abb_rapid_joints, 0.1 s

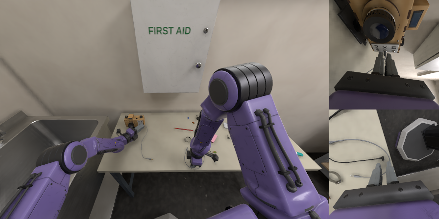R joints 137 -3 -3 131 42 -8 -104, 351 -258 29, 0 0 -100, -91 40 0, 16. L joints 92 -4 12 61 -74 62 -99, 684 -10 65, 62 -77 -14, -6 -23 97, 10. Torso joints 761. Base. Head -16 41. Camera 131 -24 686, 73 -21 -65, -28 -96 0
T_ROB_R: MoveAbsJ [136.7,-3.4,-3.2,131.3,42.1,-8.2,-104.0], vmax, fine, tool0;
T_ROB_R: g_MoveTo 16.4;
T_ROB_L: MoveAbsJ [92.5,-4.2,11.5,60.9,-74.1,62.3,-98.8], vmax, fine, tool0;
T_ROB_L: g_MoveTo 10.4;
Set_torso [761.0];
Set_base [0.0,0.0,0.0];
Set_head [-16.3,40.8];

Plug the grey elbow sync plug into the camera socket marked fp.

T_ROB_L: MoveAbsJ [92.4,-4.2,11.5,60.8,-74.2,62.3,-98.7], vmax, fine, tool0;
T_ROB_L: g_MoveTo 0.4;
Set_base [0.1,0.0,0.0];
